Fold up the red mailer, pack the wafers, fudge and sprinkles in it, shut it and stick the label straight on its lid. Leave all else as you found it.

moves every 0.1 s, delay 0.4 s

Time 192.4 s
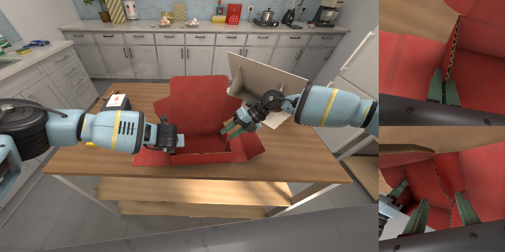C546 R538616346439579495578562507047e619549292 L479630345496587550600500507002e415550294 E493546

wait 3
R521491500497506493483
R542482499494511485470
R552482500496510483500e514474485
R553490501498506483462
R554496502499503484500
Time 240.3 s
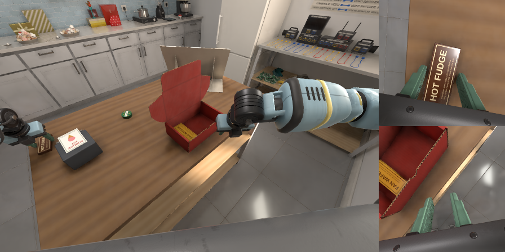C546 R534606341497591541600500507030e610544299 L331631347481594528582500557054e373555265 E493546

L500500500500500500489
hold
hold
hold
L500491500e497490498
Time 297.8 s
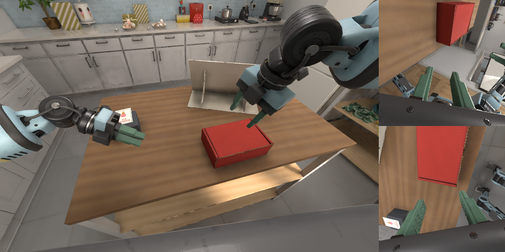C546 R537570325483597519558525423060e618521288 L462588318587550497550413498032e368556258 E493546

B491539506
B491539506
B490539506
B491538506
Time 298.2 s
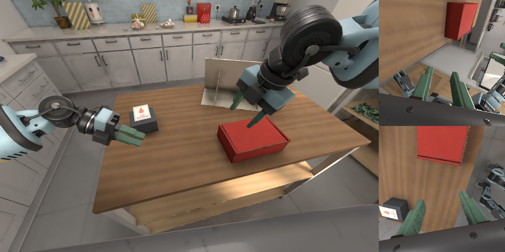C546 R537570325483597519558525423060e618521288 L462588318587550497550413498032e368556258 E493546

B491537505
B492536505
B492535505
B492534506
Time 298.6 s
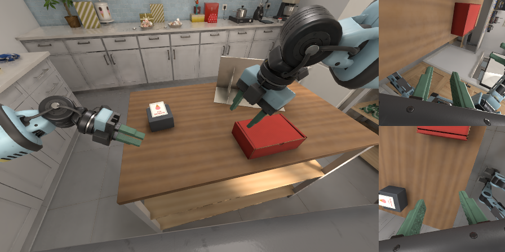C546 R537570325483597519558525423060e618521288 L462588318587550497550413498032e368556258 E493546

B492533505
B493531505
B493530504
B493529504
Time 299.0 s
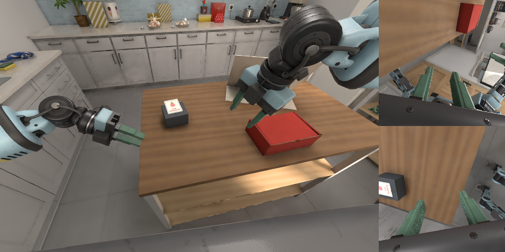C546 R537570325483597519558525423060e618521288 L462588318587550497550413498032e368556258 E493546

B494527504
B494525504
B494523504
B495522503
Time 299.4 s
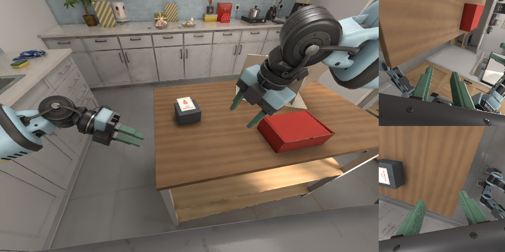C546 R537570325483597519558525423060e618521288 L462588318587550497550413498032e368556258 E493546

B496520503
B496518503
B496516503
B497514502
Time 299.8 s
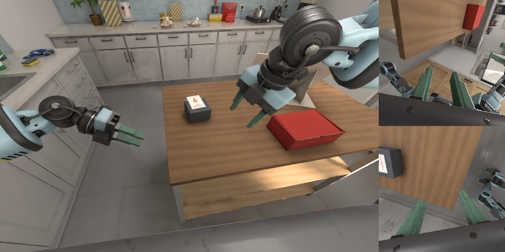C546 R537570325483597519558525423060e619521288 L462588318587550497550413498032e368556258 E493546

B497512502
B497509501
B498507501
B499505501
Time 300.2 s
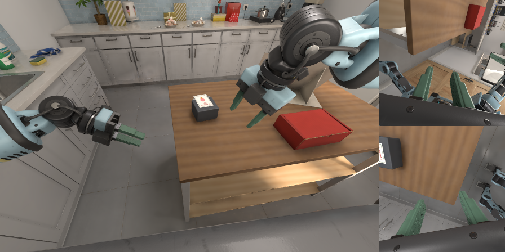C546 R537570325483597519558525423060e618521287 L462588318587550497550413498032e367556257 E493546

B500503501
hold
B500501499
B501503497
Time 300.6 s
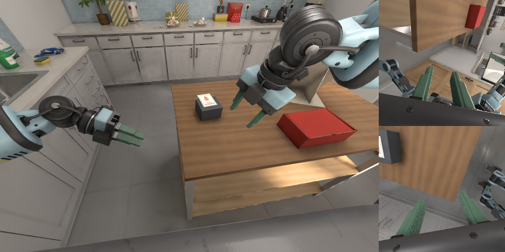C546 R537570325484597519558525423060e618521288 L462588318587550497550413498032e368556258 E493546

B502505495
B503506494
B504508493
B504509491
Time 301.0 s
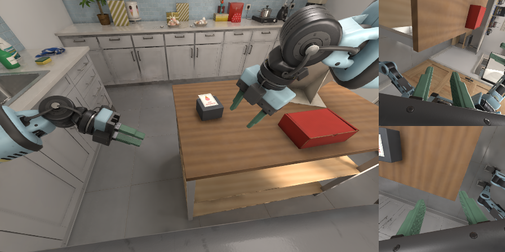C546 R537570325483597519558525423060e618521287 L462588318587550497550413498032e368556258 E493546

B505511489
B506513488
B506514487
B507515485
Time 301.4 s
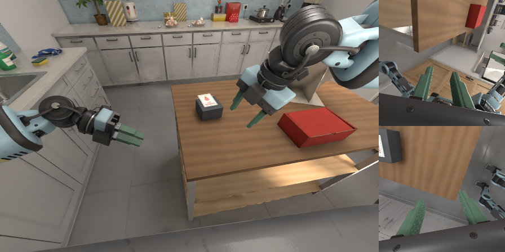C546 R537570325483597519558525423060e618521288 L462588318587550497550413498032e368556258 E493546

B508517483
B509519482
B510520481
B510521480
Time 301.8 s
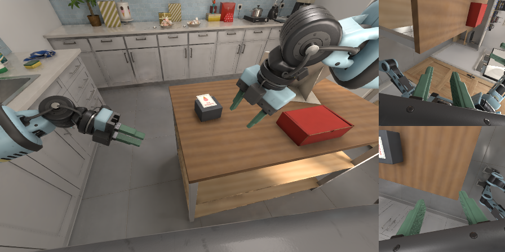C546 R537570325483597519558525423060e618521287 L462588318587550497550413498032e367556259 E493546

B511522478
B512524476
B512525475
B512527474
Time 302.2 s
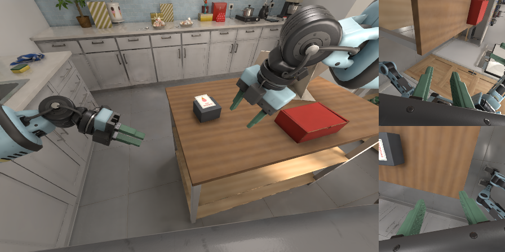C546 R537570325483597519558525423060e618521288 L462588318587550497550413498032e368556258 E493546

B513528473
B514529472
B515530471
B516531470
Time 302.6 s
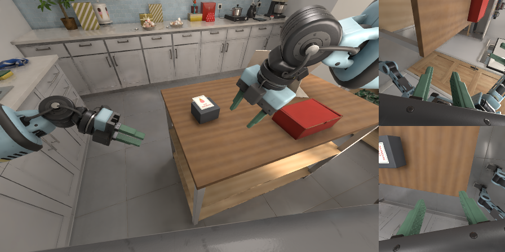C546 R537570325483597519558525423060e618521288 L462588318587550497550413498032e368556258 E493546

B516532469
B516533468
B516534467
B517534466
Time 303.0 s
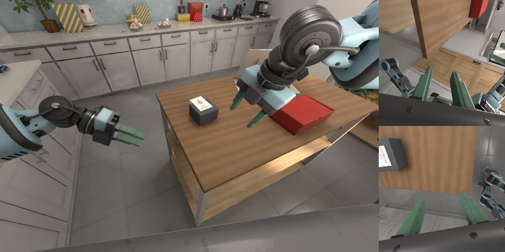C546 R537570325483597519558525423060e618521288 L462588318587550497550413498032e368556258 E493546

B518535465
B518536464
B518537464
B519538463
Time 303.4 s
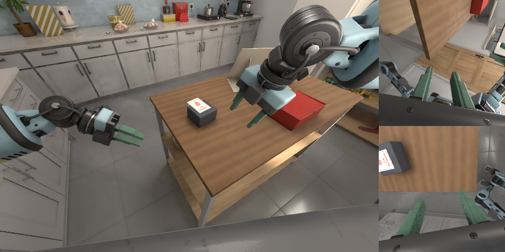C546 R537570325483597519558525423060e618521288 L462588318587550497550413498032e368556258 E493546

B519538463
B519538463
B519539462
B520539461
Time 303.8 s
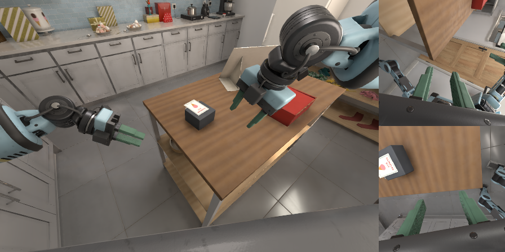C546 R537570325483597519558525423060e618521288 L462588318587550497550413498032e368556258 E493546

B520539461
B520540461
B520540461
B520540461
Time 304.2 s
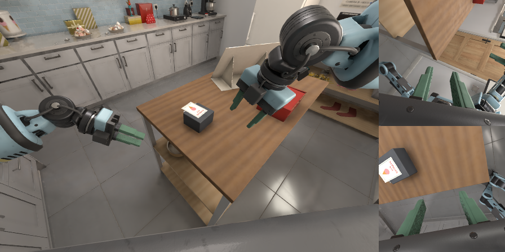C546 R537570325483597519558525423060e618521288 L462588318587550497550413498032e368556258 E493546

B520540461
B520540461
B520540461
B519540461
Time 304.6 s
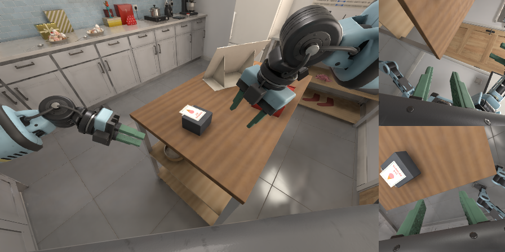C546 R537570325483597519558525423060e618521288 L462588318587550497550413498032e368556258 E493546

B519539461
B520539461
B520539462
B519538462
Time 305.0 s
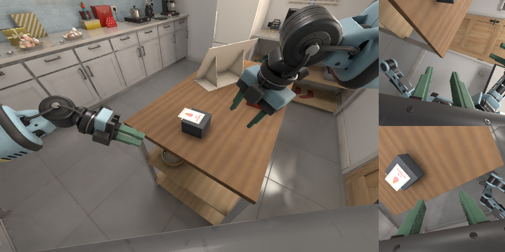C546 R537570325483597519558525423060e618521288 L462588318587550497550413498032e368556258 E493546

B519538463
B518537463
B518537464
B518536465
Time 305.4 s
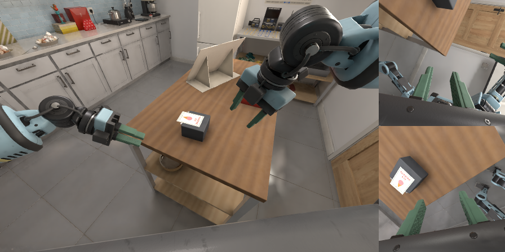C546 R537570325483597519558525423060e618521288 L462588318587550497550413498032e368556258 E493546

B518535466
B517534466
R501500500 B516534467
B516533468
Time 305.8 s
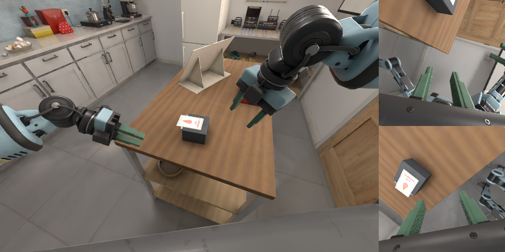C546 R537570325483597519558525423060e618521288 L462588318587550497550413498032e368556258 E493546

B516532469
B515531470
B514530471
B514528472
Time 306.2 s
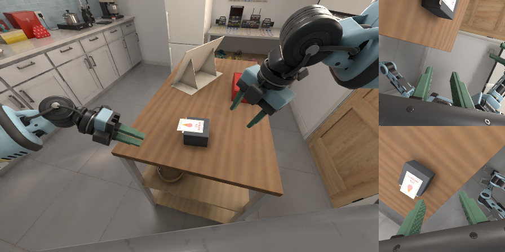C546 R537570325483597519558525423060e618521287 L462588318587550497550413498032e368556258 E493546

B513527473
B513526474
B512525476
B511524477
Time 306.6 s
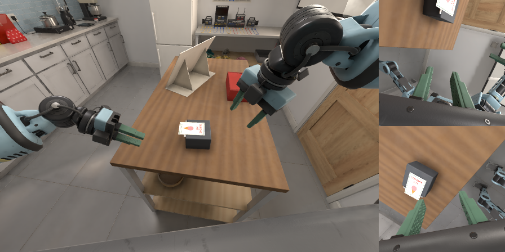C546 R537570325483597519558525423060e619521287 L462588318587550497550413498032e368556258 E493546

B511522478
B510521480
B509520481
B509518482
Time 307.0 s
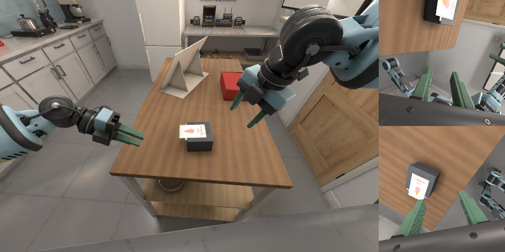C546 R537570325483597519558525423060e619521288 L462588318587550497550413498032e368556258 E493546

B508516484
B507515486
B506514487
B506512488
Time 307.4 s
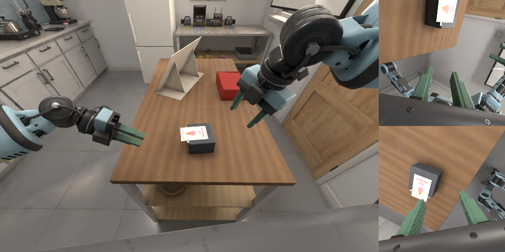C546 R537570325483597519558525423060e618521287 L462588318587550497550413498032e368556258 E493546

B505511490
B504509491
B503507493
B503505495
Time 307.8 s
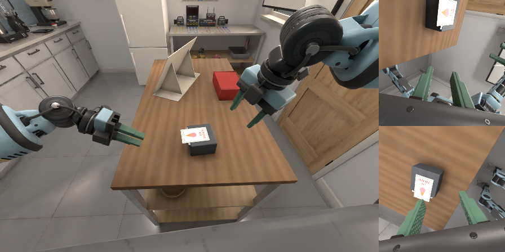C546 R537570325483597519558525423060e618521288 L462588318587550497550413498032e368556258 E493546

B502504496
hold
hold
hold
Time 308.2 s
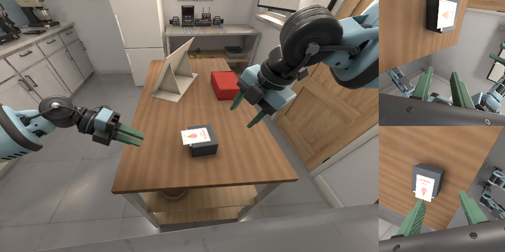C546 R537570325483597519558525423060e619521288 L462588318587550497550413498032e368556258 E493546

hold
hold
hold
hold
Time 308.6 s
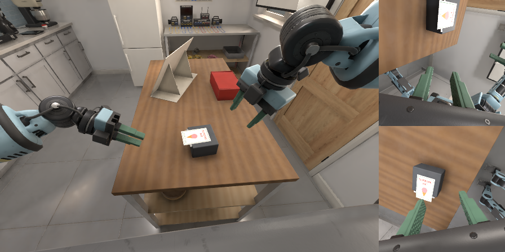C546 R537570325483597519558525423060e619521287 L462588318587550497550413498032e368556258 E493546

hold
L512513514500496500500
L523527528500491500500
L528532533500490500500
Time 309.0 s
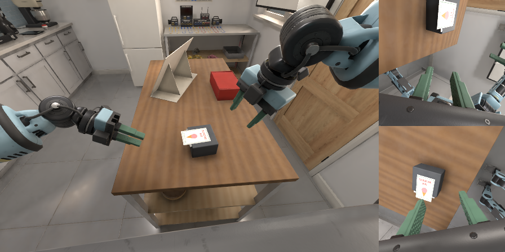C546 R537570325483597519558525423060e618521288 L462588318587550497550413498032e368556258 E493546

L528532534500490500500
L527532533500489500500
L525530531500489500500e524511521
L515519519
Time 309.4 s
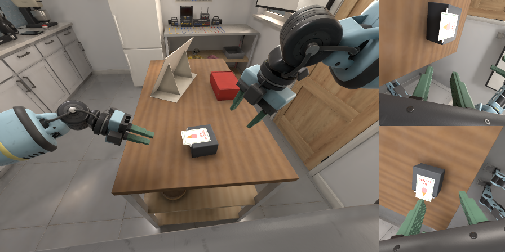C546 R537570325483597519558525423060e618521288 L468595326587550504550413502032e372559262 E493546

L505506507
hold
hold
hold
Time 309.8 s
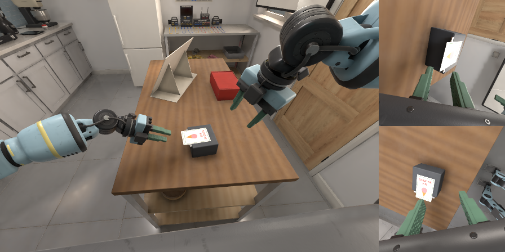C546 R537570325483597519558525423060e618521288 L479608339585550516549413510032e382566272 E493546

hold
L511506502500499500497
L522511504500499500495
L525512504
L522509504
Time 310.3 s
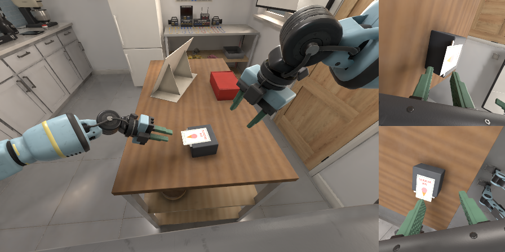C546 R537570325483597519558525423060e618521288 L479608340585550516549413510032e383566273 E493546

L519506503
L516504503
L510502502
L503501501500500500497
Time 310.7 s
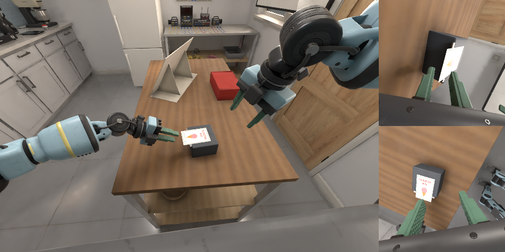C546 R537570325483597519558525423060e618521288 L486611341585550517549413510027e388568277 E493546

hold
L500500500500500500476
hold
hold
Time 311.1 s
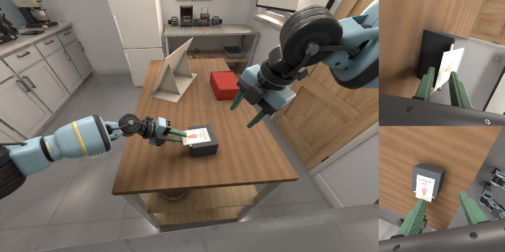C546 R537570325483597519558525423060e618521288 L494614342585550517549413510027e393570280 E493546

hold
L499505500
hold
hold
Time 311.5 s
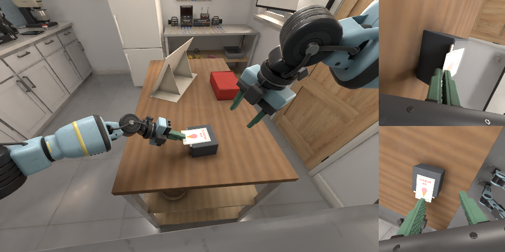C546 R537570325483597519558525423060e618521288 L494613343585550517549413510003e393570280 E493546

L500494500
L500483500
L497476500e495476504
L496469499
